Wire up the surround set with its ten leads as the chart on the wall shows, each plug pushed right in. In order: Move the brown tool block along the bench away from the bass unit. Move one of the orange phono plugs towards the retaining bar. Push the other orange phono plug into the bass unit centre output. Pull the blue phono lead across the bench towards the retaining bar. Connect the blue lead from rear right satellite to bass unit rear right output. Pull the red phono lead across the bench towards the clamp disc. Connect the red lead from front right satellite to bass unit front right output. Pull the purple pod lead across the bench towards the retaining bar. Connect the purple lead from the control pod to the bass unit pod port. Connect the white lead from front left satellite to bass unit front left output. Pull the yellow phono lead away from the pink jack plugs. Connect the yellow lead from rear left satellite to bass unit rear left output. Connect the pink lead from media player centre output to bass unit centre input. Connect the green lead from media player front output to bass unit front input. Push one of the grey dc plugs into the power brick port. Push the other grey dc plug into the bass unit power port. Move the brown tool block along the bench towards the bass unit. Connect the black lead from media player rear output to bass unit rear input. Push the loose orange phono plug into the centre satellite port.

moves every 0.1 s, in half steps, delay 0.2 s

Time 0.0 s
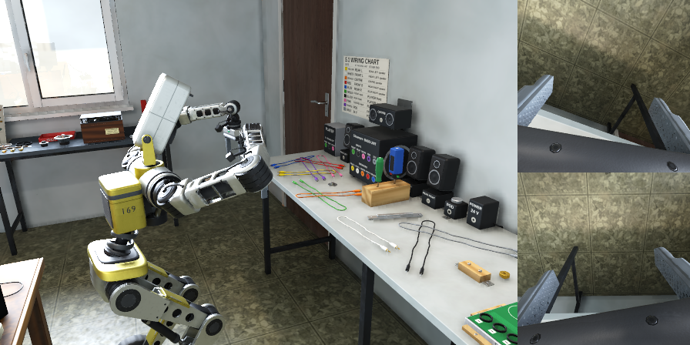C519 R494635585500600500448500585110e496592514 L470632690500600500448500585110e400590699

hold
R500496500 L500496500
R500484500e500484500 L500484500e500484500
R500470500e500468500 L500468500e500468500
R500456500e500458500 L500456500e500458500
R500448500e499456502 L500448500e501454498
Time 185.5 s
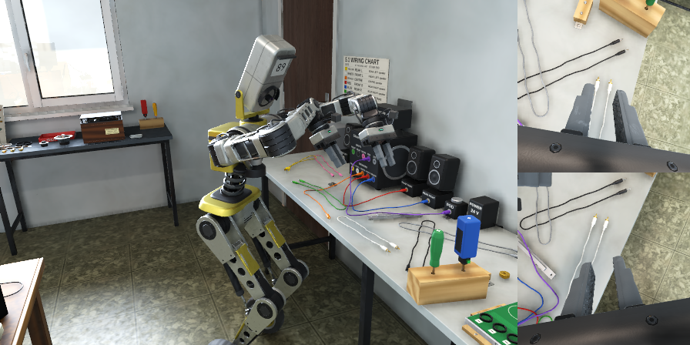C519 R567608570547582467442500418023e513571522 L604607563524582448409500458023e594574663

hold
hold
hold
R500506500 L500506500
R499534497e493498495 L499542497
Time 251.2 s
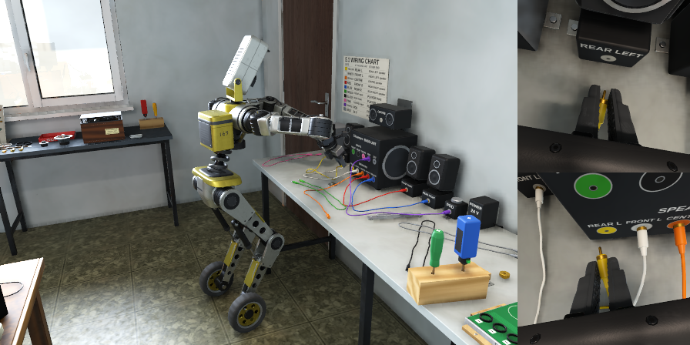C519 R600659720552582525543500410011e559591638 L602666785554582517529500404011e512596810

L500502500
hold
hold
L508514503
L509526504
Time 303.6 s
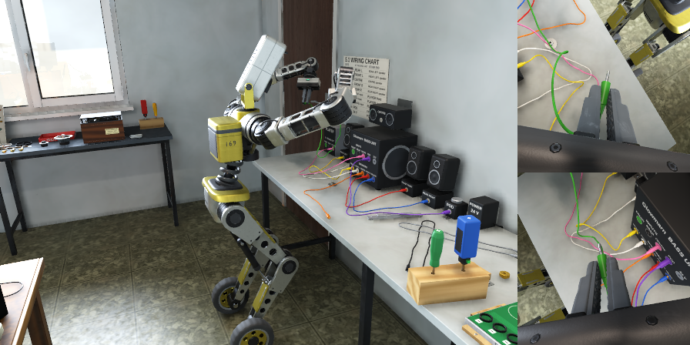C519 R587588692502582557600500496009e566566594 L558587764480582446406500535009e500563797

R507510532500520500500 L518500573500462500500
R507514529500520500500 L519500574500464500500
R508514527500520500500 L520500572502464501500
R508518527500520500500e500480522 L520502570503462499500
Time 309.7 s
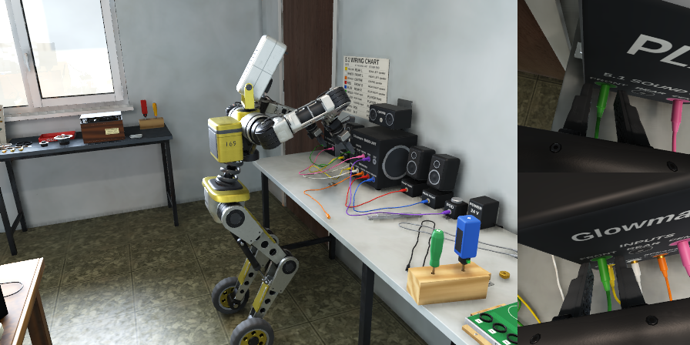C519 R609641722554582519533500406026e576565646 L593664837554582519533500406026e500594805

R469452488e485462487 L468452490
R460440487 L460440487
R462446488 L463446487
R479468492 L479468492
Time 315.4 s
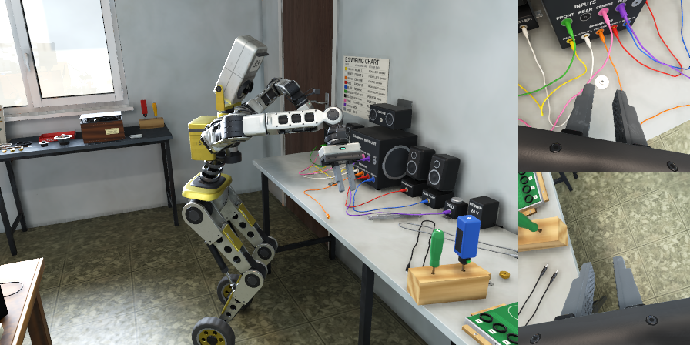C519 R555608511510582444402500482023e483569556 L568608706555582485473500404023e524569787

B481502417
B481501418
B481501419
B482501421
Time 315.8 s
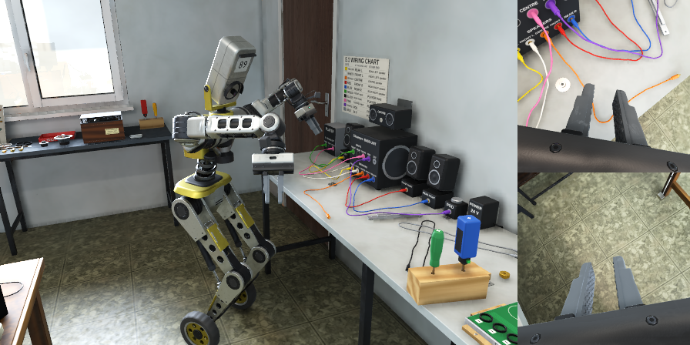C519 R502608496496582443400500508023e444569557 L563608680550582472450500413023e542569770

B482501424
B483501427
B484501431
B485501435
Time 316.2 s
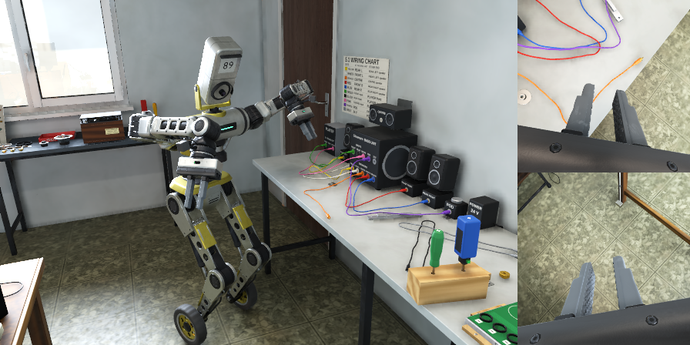C519 R449608493482582446405500531023e407569567 L553608658541582461431500428023e553569750

B486501440
B487501445
B488501450
B490500456
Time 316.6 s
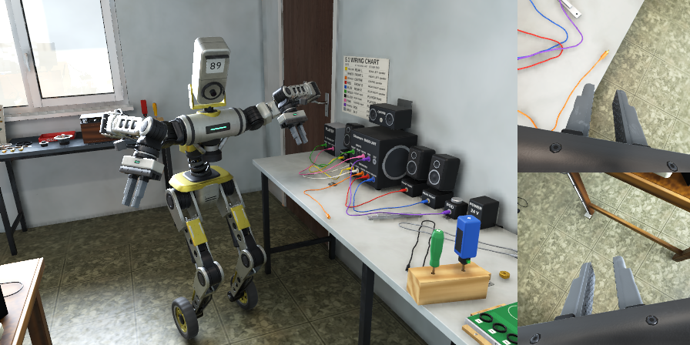C519 R407608501472582450413500549023e380569582 L541607642533582453418500443023e559569731

R503500499 B492500463
L502500501 B493500470
B494500476
B496500483
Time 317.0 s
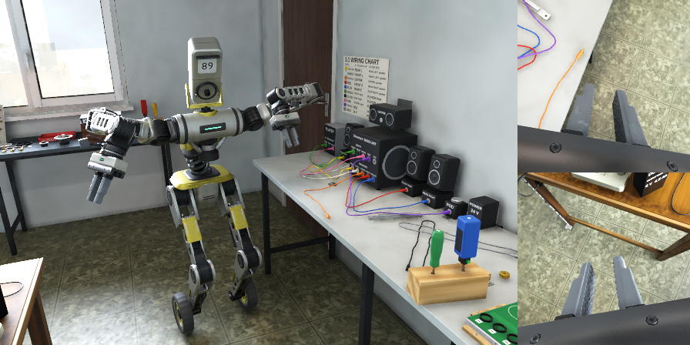C519 R381608510466582454420500560023e363569595 L532607633527582449411500454023e561569718

R503500499 L500500500500498500500 B498500490
B501500496
B507500500
B517500501
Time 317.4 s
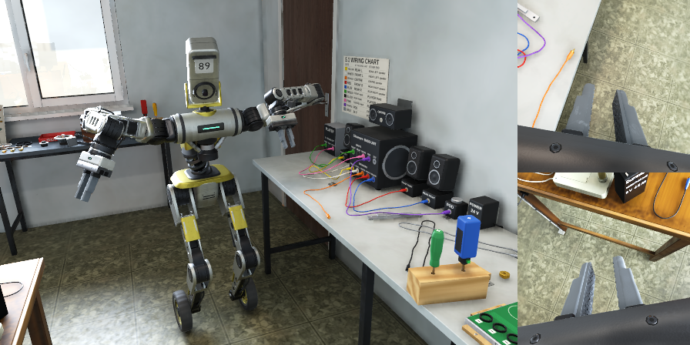C519 R372608514464582456423500563023e357569600 L528607630525582448410500457023e562569713

B528500501
B539500500
B548500500
B555500500
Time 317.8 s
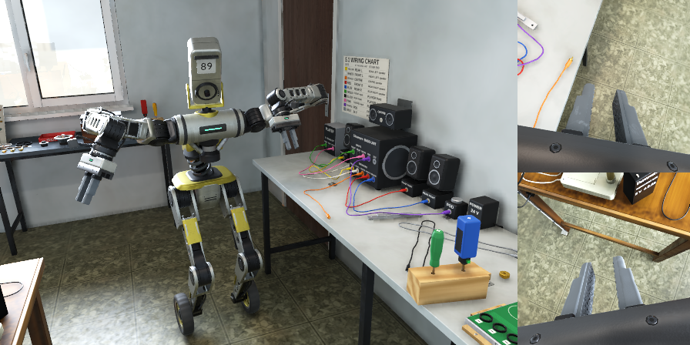C519 R377608506464582456422500563023e360569594 L532607623525582448410500457023e565569707

B560500501
B563500501
B565500501
B565500501
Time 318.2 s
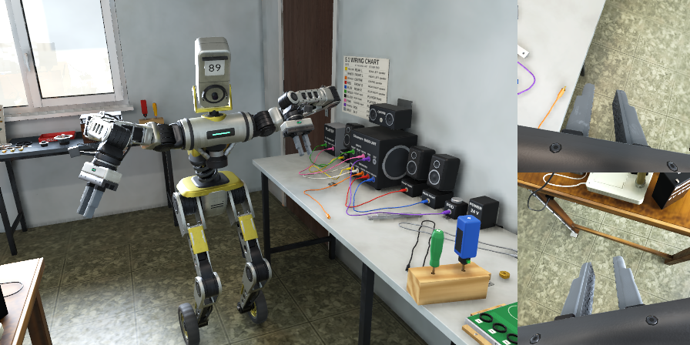C519 R388608483464582456422500563023e370569573 L543607600525582448410500457023e575569686

B564500501
B560500500
B554500500
B547500501
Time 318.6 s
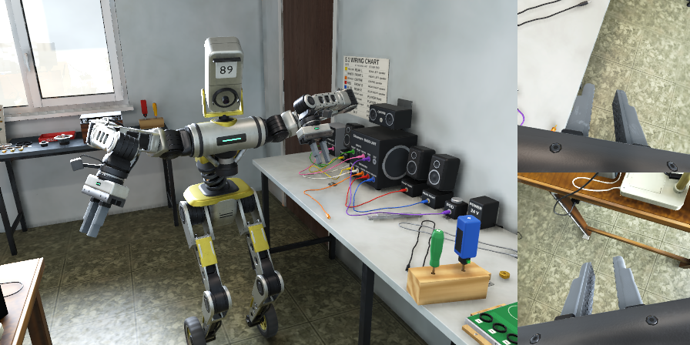C519 R400608457464582456422500563023e383569547 L556608575525582449410500456023e587569661

B538500501
B528500500
B518500500
B508500500
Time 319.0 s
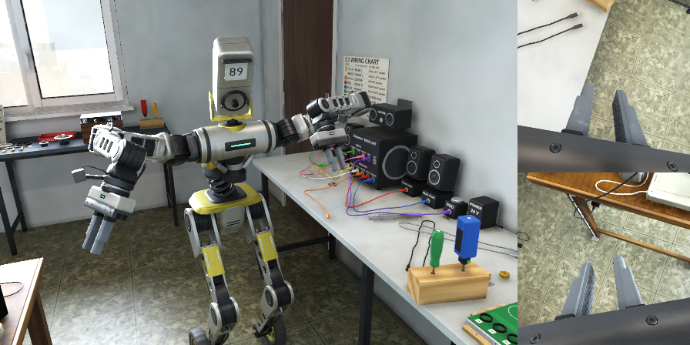C519 R409608439464582456422500563023e392569527 L564608557525582449410500456023e596569642

B502500503
B501501509
B503501516
B506500523
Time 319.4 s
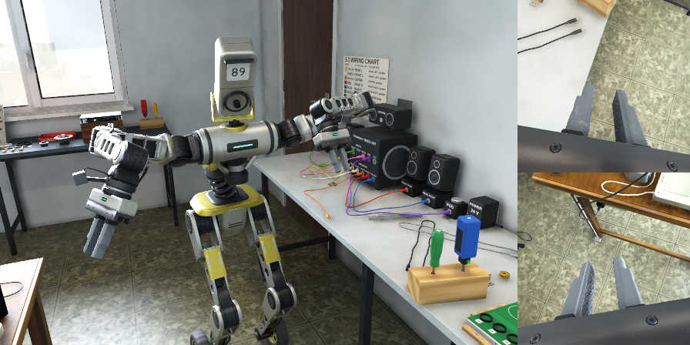C519 R411608436465582456422500562023e394569523 L566607555526582449410500456023e598569637

R501500498500498500500 L502500501 B507500530
R501500498 B508500536
B510500542
R503500499 B511500548
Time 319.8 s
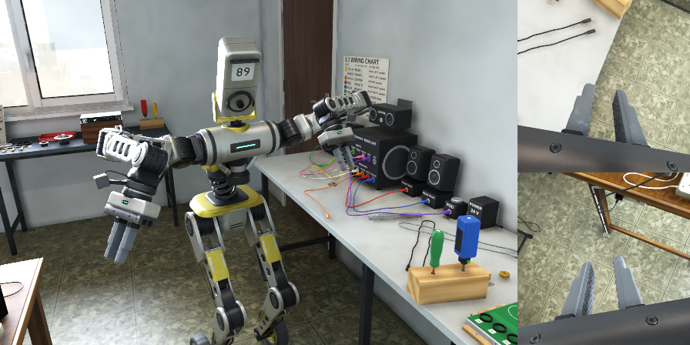C519 R427608430469582453417500555023e402569516 L572607560529582451414500449023e598569644

B512501553
B513501558
B515501563
R503500499 B515501568
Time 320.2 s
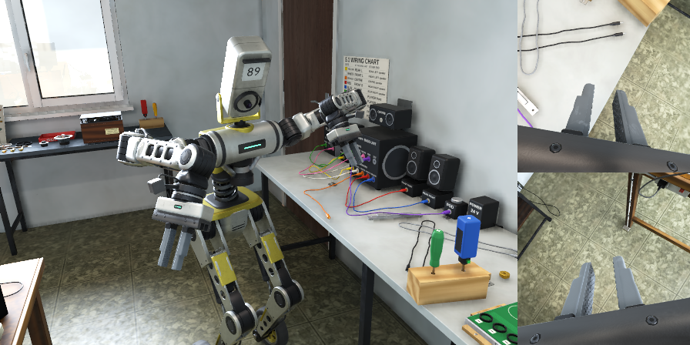C519 R459608421476582449409500542023e420569503 L582607572536582456423500437023e595570658

L502500501 B516501572
L501500503 B517501575
B517501577
B517501580
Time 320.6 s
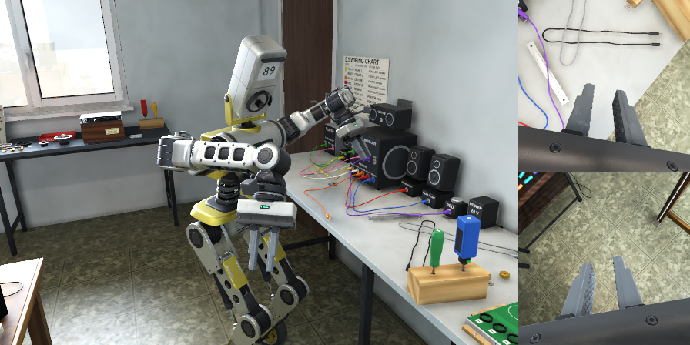C519 R506608417487582445402500522023e449569489 L594607591545582465438500422023e588570677

B518501582
B519502583
B519502583
B519501583
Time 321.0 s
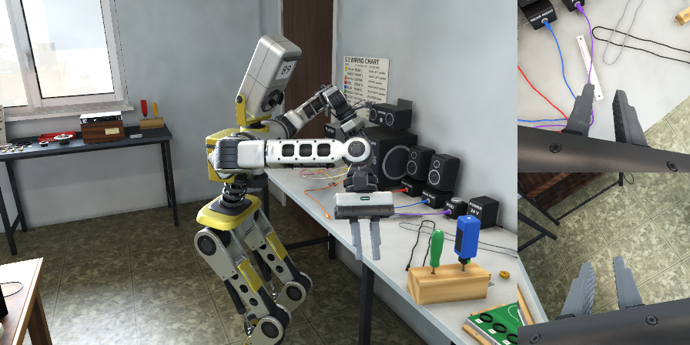C519 R559608424501582443400500497023e486569481 L601607614552582477459500409023e575570697

B518501583
B518501582
B518502580
B517502577
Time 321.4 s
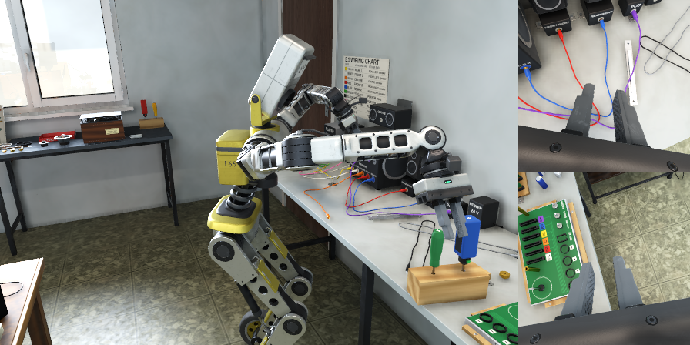C519 R610608446516582445404500472023e525569482 L603607640556582491483500401023e557570713

B516501575
B516501572
B516501568
B514501563
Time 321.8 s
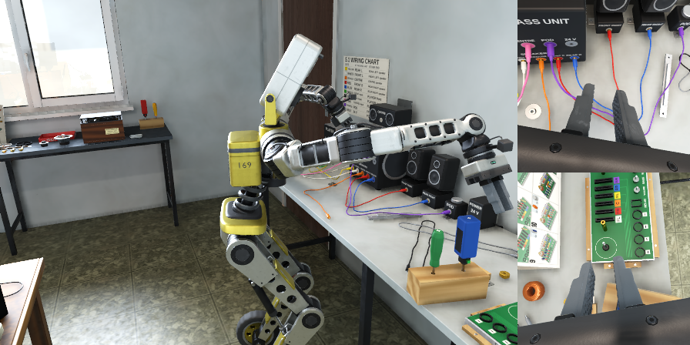C519 R651608477528582451413500450023e561569492 L598607664557582504507500400023e536570724

B513500559
B512500554
B511500548
R499500497 B509501542
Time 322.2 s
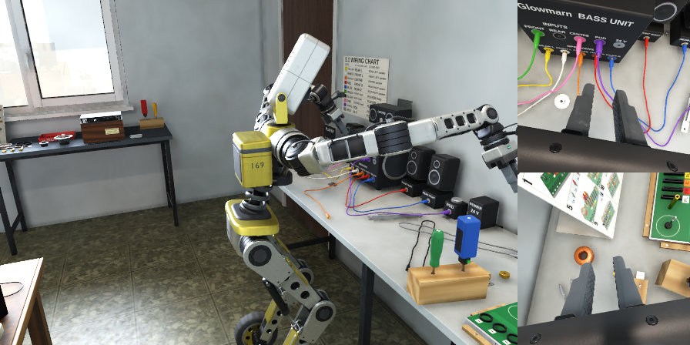C519 R678608508537582457424500435023e588569506 L591607682555582515526500403023e518570729

B508501536
L501500498 B507500530
B505500523
B503500516
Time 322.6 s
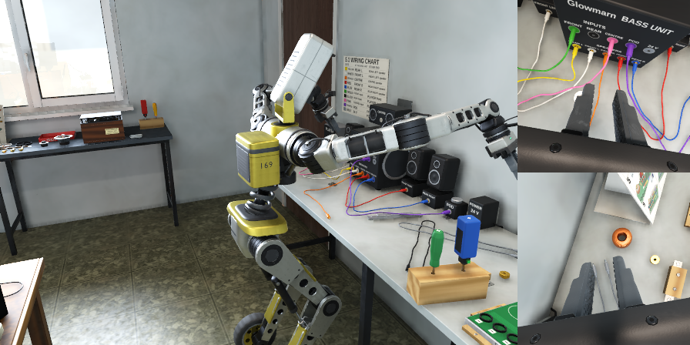C519 R692608531542582462433500426023e604569519 L584607693553582522538500407023e505570731

R497500498 B502500510
hold
L501500498
hold
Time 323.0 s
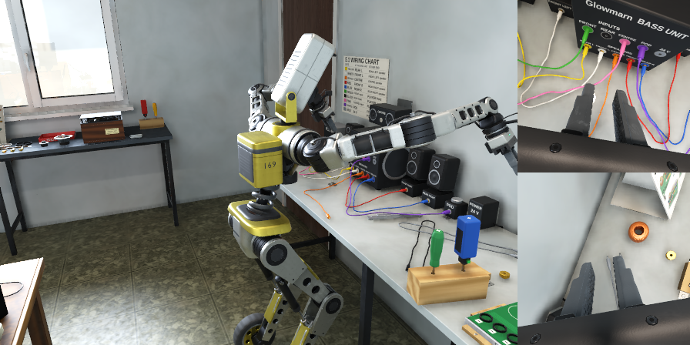C519 R697608539544582464436500423023e610569524 L582607696552582524542500409023e500570731

hold
hold
R501542503
R501584506
R501602506e510546490
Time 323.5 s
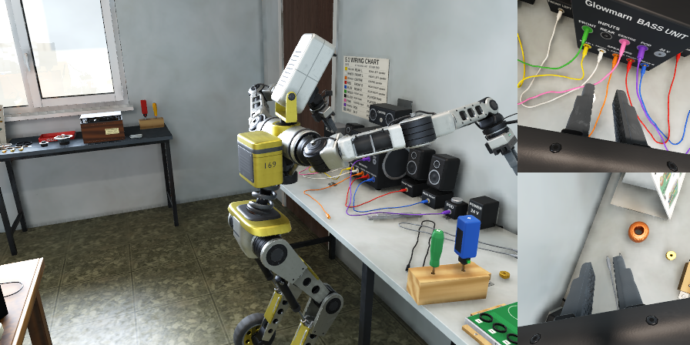C519 R696608539544582464436500423023e610569524 L582607696552582524542500409023e500569731

R500598507
R500596507500498500500
R502596508
R500598507
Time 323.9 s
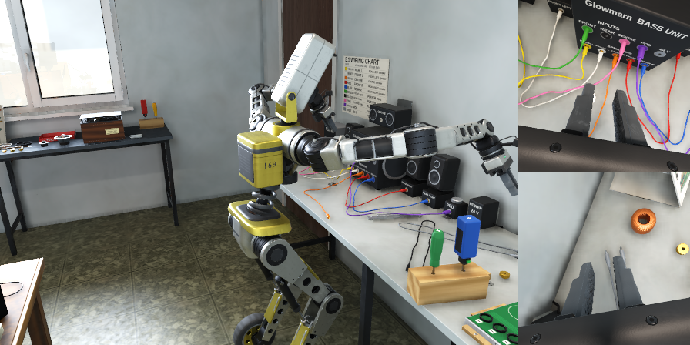C519 R697628540544582464436500423023e611578522 L582607696552582524542500409023e500569731

R500596507
R501582506
R501564506
R501536503
